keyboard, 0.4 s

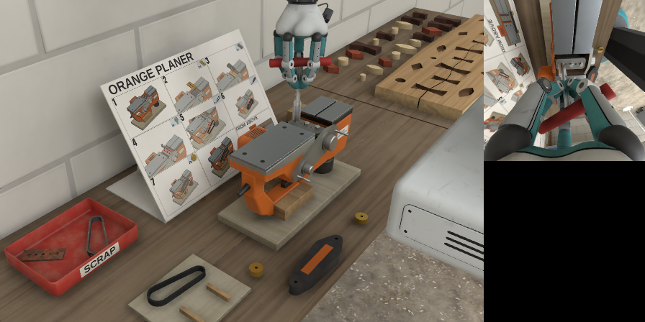R 112 442 981, -1 98 -19, -4 -19 -98, 4, tips 0 -7 145, 9 -2 147, 6 10 148, -6 10 148, -9 -2 147. Base. Camera 698, 0 54 84, 100 0 0

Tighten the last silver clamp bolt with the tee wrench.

> d1 f1 e5 z20 index 1 0 1 little 0 -1 0
